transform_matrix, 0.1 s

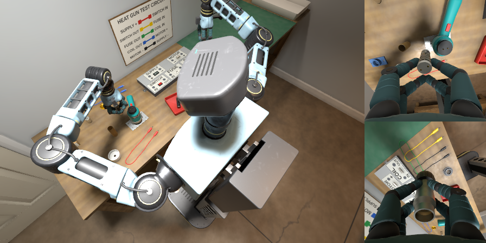R 477 -476 302, 0 0 -100, -84 54 0, 7, tips 19 -12 129, 19 11 129, -19 11 129, -19 -12 130. L 505 110 208, 0 1 -100, -21 -98 -1, 16, tips 19 16 130, 19 -17 130, -19 -3 126, -19 6 126. Base. Camera -34 214 887, 35 -35 -87, -72 -70 -1
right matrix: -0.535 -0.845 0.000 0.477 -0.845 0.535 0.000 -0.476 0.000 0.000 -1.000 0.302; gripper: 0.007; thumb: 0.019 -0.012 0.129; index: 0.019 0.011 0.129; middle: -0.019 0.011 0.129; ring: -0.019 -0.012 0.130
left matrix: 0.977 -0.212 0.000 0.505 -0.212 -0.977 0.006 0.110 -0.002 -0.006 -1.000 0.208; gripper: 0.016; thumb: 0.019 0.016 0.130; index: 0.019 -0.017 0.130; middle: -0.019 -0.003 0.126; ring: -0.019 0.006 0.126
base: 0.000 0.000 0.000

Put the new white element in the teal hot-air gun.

right gripper: 0.000; thumb: 0.017 -0.003 0.125; index: 0.020 -0.006 0.120; middle: -0.018 -0.005 0.121; ring: -0.018 0.006 0.120
left matrix: 0.907 -0.422 0.003 0.504 -0.422 -0.907 -0.002 0.060 0.003 0.000 -1.000 0.213; gripper: 0.001; thumb: 0.019 -0.012 0.115; index: 0.019 0.025 0.102; middle: -0.019 0.023 0.107; ring: -0.019 -0.021 0.107
